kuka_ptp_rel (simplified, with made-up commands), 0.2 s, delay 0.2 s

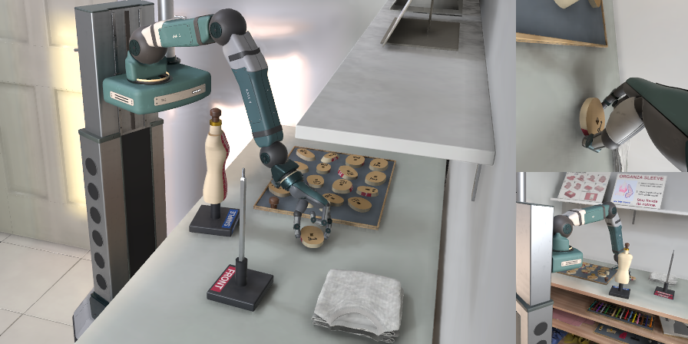R joints -1 66 91 -27 -49, 716 0 27, 37 -45 -81, 78 62 1, 39, tips 15 8 124, 15 80 126, 7 43 67. Torso joints 730. Base. Camera 1542 -1178 861, -60 68 -42, 74 67 3

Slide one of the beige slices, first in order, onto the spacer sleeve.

PTP_REL {A1 -0.01, A2 -0.08, A3 -0.01, A4 0.10, A5 0.00}
GRIP(24.3)
